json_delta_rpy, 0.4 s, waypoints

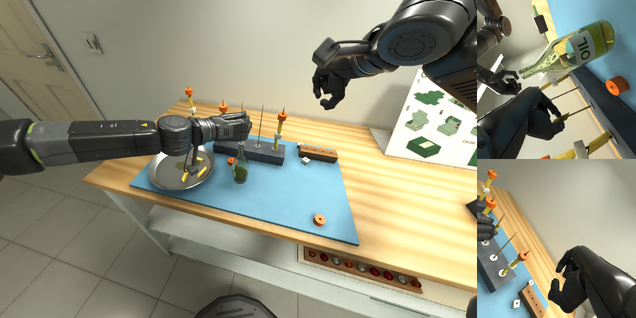R 516 -274 236, 23 -17 -96, 97 2 23, 5, tips 17 33 106, 18 61 108, 7 44 74, -10 40 66, -21 39 59. L 593 -87 133, 88 -37 -28, 38 93 -4, 1, tips 15 -35 125, 16 -58 126, 7 -44 72, -10 -40 64, -21 -39 58. Base. Head -8 35. Camera 162 -13 409, 71 -11 -70, -14 -99 2

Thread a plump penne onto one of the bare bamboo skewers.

{"right": {"position": {"x": 0.0, "y": 0.0, "z": -0.1}, "thumb": {"thumb_x": 0.0, "thumb_y": -0.8, "thumb_z": 0.5}, "index": {"index_x": 0.0, "index_y": -0.1, "index_z": -0.1}, "middle": {"middle_x": 0.0, "middle_y": 0.1, "middle_z": 0.2}, "ring": {"ring_x": -0.1, "ring_y": 0.1, "ring_z": 0.0}, "little": {"little_x": 0.3, "little_y": -0.1, "little_z": 0.0}}, "left": {"position": {"x": 0.0, "y": 0.6, "z": -29.7}, "rotation": {"roll": 3.6, "pitch": 9.4, "yaw": 0.2}, "grip": 0.00, "thumb": {"thumb_x": 0.0, "thumb_y": -3.2, "thumb_z": -1.1}, "index": {"index_x": 0.1, "index_y": 3.5, "index_z": -1.1}, "middle": {"middle_x": 0.0, "middle_y": 0.0, "middle_z": -0.1}, "ring": {"ring_x": 0.0, "ring_y": -0.1, "ring_z": -0.2}, "little": {"little_x": 0.2, "little_y": 0.0, "little_z": -0.1}}}
